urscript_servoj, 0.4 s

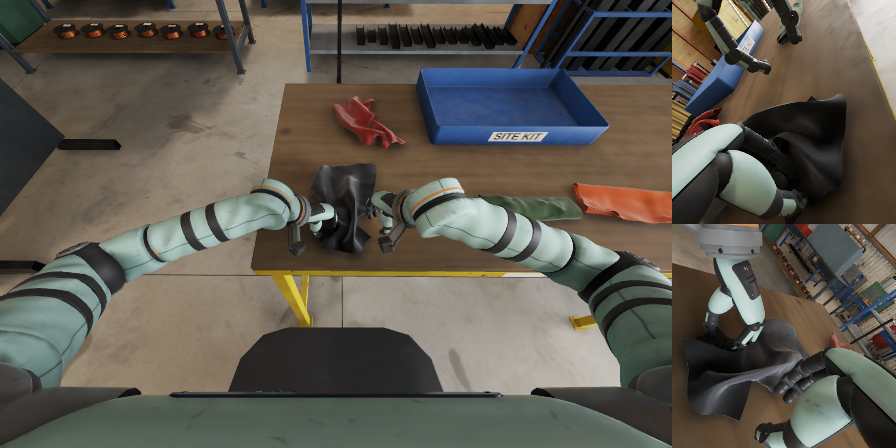R joints 38 44 -49 131 59 -99 81, 387 -89 82, 1 2 -100, 91 42 2, 32, tips 13 17 105, 17 61 105, 3 62 105. L joints 42 37 -57 111 60 -70 39, 406 28 14, 0 -2 -100, -60 80 -1, 13, tips 12 -25 105, 18 -51 106, 3 -52 105. Torso joints 302. Base. Head 0 55. Camera 97 0 556, 52 0 -86, 0 -100 0
servoj([0.6687, 0.7703, -0.8528, 2.2903, 1.0347, -1.7221, 1.4094]) # right
rq_move(155) # right
set_thumb([0.013, 0.017, 0.105]) # right
set_index([0.017, 0.061, 0.105]) # right
set_middle([0.003, 0.062, 0.105]) # right
servoj([0.7325, 0.6539, -0.9917, 1.9419, 1.0496, -1.2201, 0.6815]) # left
rq_move(213) # left
set_thumb([0.012, -0.025, 0.105]) # left
set_index([0.018, -0.051, 0.106]) # left
set_middle([0.003, -0.052, 0.105]) # left
set_torso([0.302])
set_base([0.000, 0.000, 0.0000])
set_head([0.0001, 0.9593])

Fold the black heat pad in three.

servoj([0.6688, 0.7705, -0.8529, 2.2930, 1.0352, -1.7248, 1.4119]) # right
set_thumb([0.012, 0.017, 0.105]) # right
servoj([0.7232, 0.6519, -0.9926, 1.9381, 1.0349, -1.2067, 0.6746]) # left
rq_move(255) # left
set_thumb([0.014, -0.042, 0.100]) # left
set_index([0.017, -0.042, 0.103]) # left
set_middle([0.003, -0.047, 0.103]) # left
set_base([0.000, 0.000, -0.0001])
